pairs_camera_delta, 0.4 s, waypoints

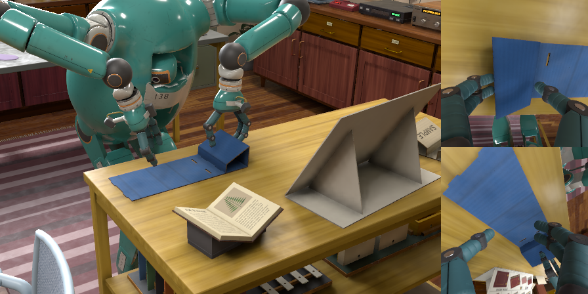R -168 12 1434, 31 77 55, -5 -57 82, 65, tips 0 -42 142, 12 39 142, -12 40 142. L 14 -18 1552, -8 93 37, -83 15 -54, 65, tips 0 42 142, 12 -40 141, -12 -40 142. Base. Camera 687, 1 -91 -41

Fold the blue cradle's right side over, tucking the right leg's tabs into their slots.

R: position x=-38 y=+17 z=-19 rotation rx=+3.5 ry=+20.3 rz=+18.4 grip=-30 thumb thumb_x=+0 thumb_y=+13 thumb_z=-12 index index_x=+0 index_y=-17 index_z=-12 middle middle_x=+0 middle_y=-18 middle_z=-12 | L: position x=+8 y=+3 z=+7 rotation rx=-5.8 ry=-3.6 rz=+7.8 grip=-28 thumb thumb_x=+0 thumb_y=-13 thumb_z=-12 index index_x=+0 index_y=+13 index_z=-11 middle middle_x=+0 middle_y=+15 middle_z=-11 | base forward=+0 left=+0 turn_left=+0.0
